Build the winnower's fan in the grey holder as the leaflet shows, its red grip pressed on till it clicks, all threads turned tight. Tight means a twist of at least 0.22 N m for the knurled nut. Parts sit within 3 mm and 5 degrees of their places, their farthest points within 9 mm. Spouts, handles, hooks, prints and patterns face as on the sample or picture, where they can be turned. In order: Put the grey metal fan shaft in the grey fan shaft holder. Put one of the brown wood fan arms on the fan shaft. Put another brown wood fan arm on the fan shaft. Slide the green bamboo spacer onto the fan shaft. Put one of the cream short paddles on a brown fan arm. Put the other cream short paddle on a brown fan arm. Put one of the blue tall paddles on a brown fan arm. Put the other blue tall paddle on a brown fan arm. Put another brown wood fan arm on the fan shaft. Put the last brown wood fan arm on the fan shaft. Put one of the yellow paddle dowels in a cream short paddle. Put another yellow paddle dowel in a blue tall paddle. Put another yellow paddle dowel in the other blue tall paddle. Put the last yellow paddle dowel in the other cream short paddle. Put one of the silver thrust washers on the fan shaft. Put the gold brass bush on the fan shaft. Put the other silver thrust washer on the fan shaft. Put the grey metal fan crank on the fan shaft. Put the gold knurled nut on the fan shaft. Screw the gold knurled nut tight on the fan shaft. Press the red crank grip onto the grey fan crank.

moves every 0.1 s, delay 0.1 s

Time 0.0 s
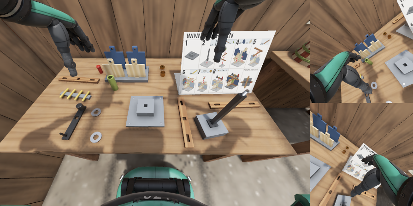C555 R541533325500600500502500600096t515488623i521606624m504606625r487607622l472604602e613518269 L449541318499600500498500400096t515512623i521394624m504394625r488393622l472396602e381530258 E501542

hold
R500496499 L500496499
R500488498501500500500e496503504 L500488498e503498502
R500478498e492501505 L500479498501500500500e506494502
R500472498e490494504 L500472498e507487501
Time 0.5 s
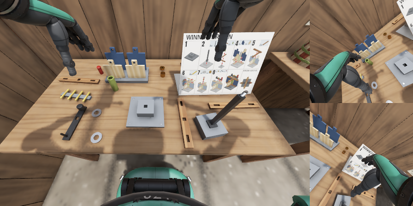C554 R541532325499600501502499600096t515488623i521606624m504606625r487607622l472604602e613521271 L449540319499600500498500400096t515512623i521394624m504394625r488393622l472396602e381532259 E501542

R500471498e490490503 L500471498e508485502
R499473500e490489502 L500473500e507485502
R500477502e491489500 L500478501e506485500
R500480502e492491500 L500481502499500500500e506486499
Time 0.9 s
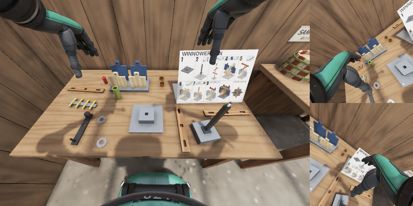C551 R541533331499600501502499600096t515488623i521606624m504606625r487607622l472604602e609530278 L449541324499600501498501400096t515512623i521394624m504394625r488393622l472396602e384539266 E501542

R500484501e492493499 L500484501e506488498
R500491501e492499500 L500491501e505494498
R500499501499500500500e494505501 L500499501e504501500
L500502501
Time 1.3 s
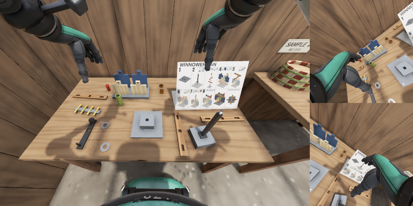C549 R541538335500600501502499600096t515488623i521606624m504606625r487607622l472604602e605537282 L449546329499600500498500400096t515512623i521394624m504394625r488393622l472396602e387544269 E501542

hold
hold
hold
B500503497
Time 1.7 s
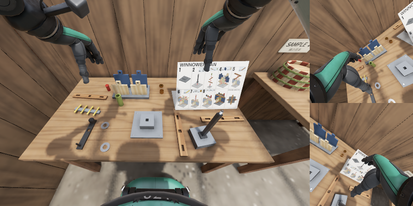C549 R541538335500600500502500600096t515488623i521606624m504606625r487607622l472604602e605538282 L449546329499600500498500400096t515512623i521394624m504394625r488393622l472396602e387545269 E501542

B499512489
B498524477
B497536466
B497545458
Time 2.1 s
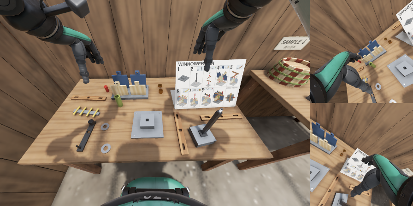C549 R541538335499600500502500600096t515488623i521606624m504606625r487607622l472604602e604538283 L448546329499600500498500400096t515512623i521394624m504394625r488393622l472396602e387545268 E501542

B497550454
B497550453
B498546456
L502500501499500500500 B498539462
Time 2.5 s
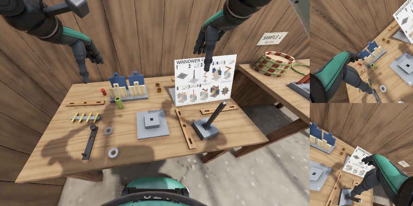C549 R541538335500600500502500600096t515488623i521606624m504606625r487607622l472604602e607538284 L449546329499600500498500400096t515512623i521394624m504394625r488393622l472396602e389545268 E501542

B498529472
L503499500 B499517484
hold
hold
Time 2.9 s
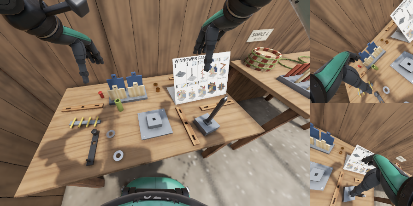C549 R541538335500600500502500600096t515488623i521606624m504606625r487607622l472604602e606538282 L449546329500600500498500400096t515512623i521394624m504394625r488393622l472396602e389545269 E501542

hold
hold
hold
hold
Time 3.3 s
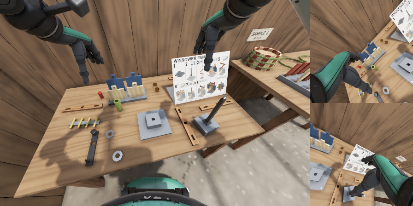C549 R541538335499600500502500600096t515488623i521606624m504606625r487607622l472604602e604538282 L449546329499600500498500400096t515512623i521394624m504394625r488393622l472396602e387545269 E501542

hold
hold
hold
hold
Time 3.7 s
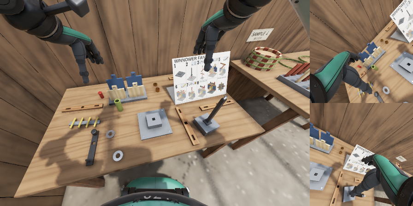C549 R541538335500600500502500600096t515488623i521606624m504606625r487607622l472604602e604538282 L449546329499600500498500400096t515512623i521394624m504394625r488393622l472396602e387545269 E501542

hold
Rr500499500
Ri501500500m501500500r500480501l501492504
Ri502500500m502500500r501448487l503463506
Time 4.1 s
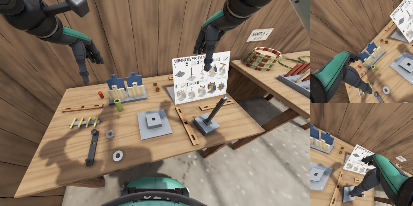C549 R541538335500600500502500600096t515488623i521606624m504606625r487605622l472604602e605538282 L449546329499600500498500400096t515512623i521394624m504394625r488393622l472396602e388545269 E501542

Ri502500500r502438457l507439486
Rr502460448l506448460
Rr502488462l504475456
Rr501499488l500497472
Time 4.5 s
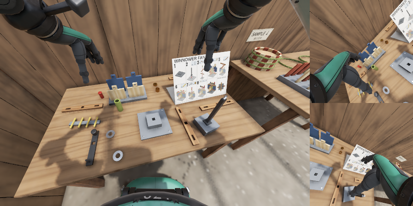C549 R541538335500600500502500600096t515488623i523606624m506606625r490540575l479539578e605538282 L449546329499600500498500400096t515512623i521394624m504394625r488393622l472396602e387545269 E501542

Rr500500498l500500492
R501500500t500502501i500494501m500497500r500500497l500501496
R503502501500499501500t500508501i500489501m500492500
R507505502500499504500t500511501i500486501m500488500e512501489
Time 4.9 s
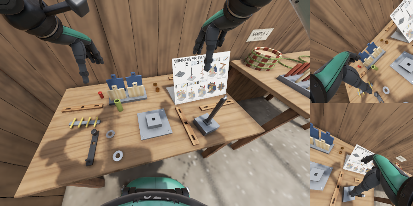C549 R541538335500600500502500600096t515489623i523601625m506604625r490540567l478539561e605538282 L449546329499600500498500400096t515512623i521394624m504394625r488393622l472396602e387545269 E501542

R513509505500498507500t500512501i501488500m500488500
R518513507500496511500t500512500i501489500m500488500
R523516510500495514500t500512500i500489500m500488500
R526518512499494517500t500512500i500489500m501488500
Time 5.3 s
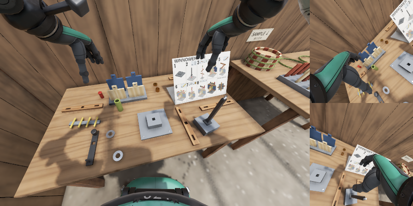C549 R546542337488599500497500600067t515505625i524585626m506589625r490540566l478539560e611540275 L449546328499600500498500400096t515512623i521394624m504394625r488393622l472396602e387545269 E501542

R527518512499494518500t500511500i500489500m501488500
R527517511499494518500t500510500i500495500m500490500
R526516509498494518500t500503500i500496500m500495500
R526516507498494518500t500503500m500497500
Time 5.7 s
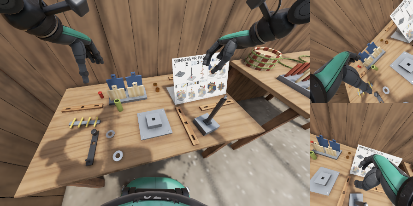C549 R556549342464593496489500599041t515518625i524574626m506574625r490540566l478539560e620546261 L449546328499600500498500400096t515512623i521394624m504394625r488393622l472396602e387545269 E501542

R526516504497494518500t500500499m500499500
R527516502497494518500t500508499i499496499m500495499r500500499l501500499
R526515499497494518500t500502500i500500499m500499500r500501500l501500500
R526515497496494518500t500504500i500498500m500498500e504504486
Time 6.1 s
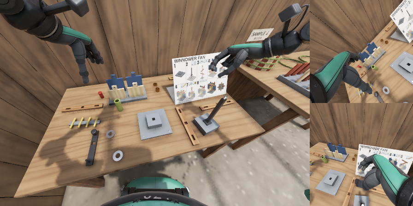C549 R566556343443581489480500598033t515522624i523570625m506571625r490540566l479539559e624548252 L449546328499600500498500400096t515512623i521394624m504394625r488393622l472396602e387545269 E501542

R525515493495493518500t500499500i500502500m500502500r500500501
R524516491495493517500t500499500
R522517488495494517500i500502500
R521518486494494517500
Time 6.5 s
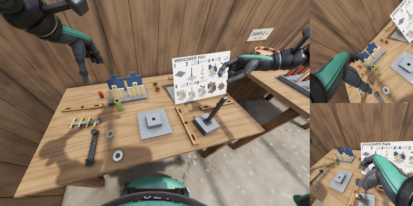C549 R576561340426564478471500596035t515522624i523572625m507572625r490540567l479539560e625550247 L449545328499600500498500400096t515512623i521394624m504394625r488393622l472396602e387545269 E501542

R521520485494493517500
R520523485494493517500
R517524488494494515500
R514522492495495512500
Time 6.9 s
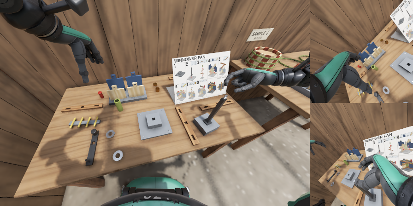C549 R584569334416542467463499593035t515522624i524572625m507572625r490540567l479539560e623556245 L449545328499600500498500400096t515512623i521394624m504394625r488393622l472396602e387545269 E501542

R510515496496497507500
R507509499498498504500
R504504500499499502500
R502502500
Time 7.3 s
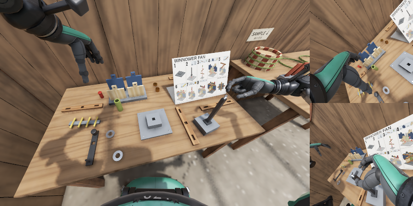C549 R588575332413532462460499591035t515522624i524572625m507572625r490540567l479539560e620561247 L449546328499600500498500400096t515512623i521394624m504394625r488393622l472396602e387545269 E501542

hold
hold
hold
R497502498
R494506496
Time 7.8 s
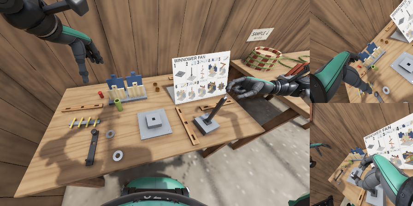C549 R588575332413531461459500591035t515522624i524572625m507572625r490540567l479539560e620562248 L449546328499600500498500400096t515512623i521394624m504394625r488393622l472396602e387545269 E501542

R489512494499499500500
R485516492
R483518492
R484517492
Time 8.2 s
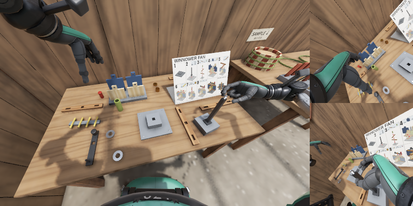C549 R583580329414531460458501591035t515522624i524572625m507572625r490540567l479539560e620563246 L449546328499600500498500400096t515512623i521394624m504394625r488393622l472396602e387545269 E501542

R488513494
R492509496e501499495
R496504498
hold
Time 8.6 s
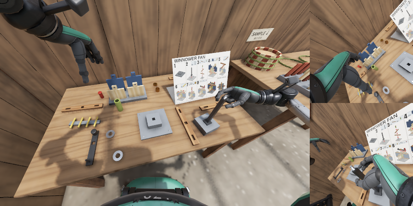C549 R579586327414531460458501591035t515522624i524572625m507572625r490540567l479539560e620565243 L449546328499600500498500400096t515512623i521394624m504394625r488393622l472396602e387545269 E501542

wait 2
Rt500502500i500498500m500498500
Rt500504500i500496500m500496500
Rt500504500i500496500m500496500
Rt500504500i500496500m500496500
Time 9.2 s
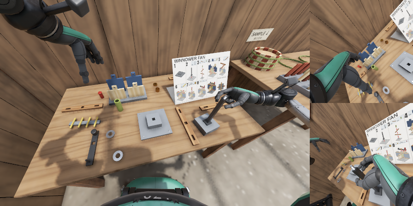C549 R578586327414531460458501591032t515523624i524570625m506570625r490540567l479539560e620565242 L449546328499600500498500400096t515512623i521394624m504394625r488393622l472396602e387545269 E501542

Rt500503500i500496500m500496500
Rt500503500i500496500m500496500
Rt500503500i500496500m500496500
Rt500503500i500496500m500496500
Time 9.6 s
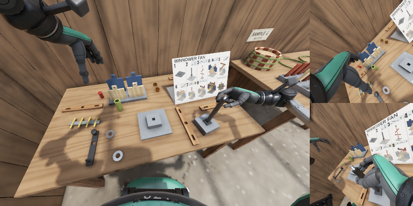C549 R578586327414531460458501591022t515528624i524565625m506565625r490540567l479539560e620565242 L449546328499600500498500400096t515512623i521394624m504394625r488393622l472396602e387545269 E501542

Rt499503500i500496500m500496500
Rt499503500i500496500m500495500
Rt500504500i500495500m500495500
Rt500499500i500495500m500501500
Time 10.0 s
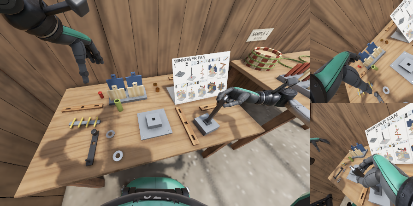C549 R579586327414531460459501591015t515531624i524561625m507561625r490540567l479539560e620565242 L449546328499600500498500400096t515512623i521394624m504394625r488393622l472396602e387545269 E501542

Rt501505499i500498499m500498499r500500499
Rt501515496i499495498m499494497r500500497l500500498
Rt502523491i498491496m499489495
Rt502523491i498489496m499489495r500500497l500500497
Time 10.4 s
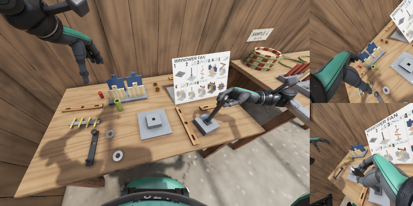C549 R579586327414531460459501591012t515532624i524559625m506560625r490540565l479539559e620565242 L449546328499600500498500400096t515512623i521394624m504394625r488393622l472396602e387545269 E501542

Ri498488495m499487494r500500497
Rr500500497l501500498
Rt503522492r500500497l501501498
Rm500488495r500500497l501501498
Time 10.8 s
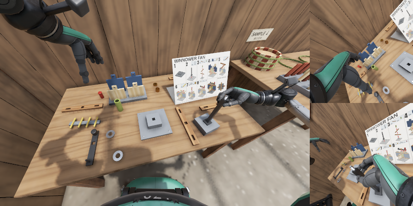C549 R579586327414531460458501591010t515534624i524559625m506559625r491540562l479539556e620565242 L449546328499600500498500400096t515512623i521394624m504394625r488393622l472396602e387545269 E501542

Rl500500498
R500499500r500501497l500500498
R500495500
R499489500
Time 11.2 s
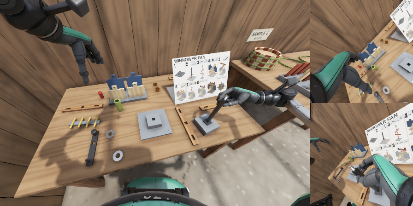C549 R579586327414531460458501591010t515533624i524558625m507559625r491540558l479540553e620565242 L449546328499600500498500400096t515512623i521394624m504394625r488393622l472396602e387545269 E501542

R500479500r499501499l500501499
R500472500
R497472500
R492478501r500501499l500501499
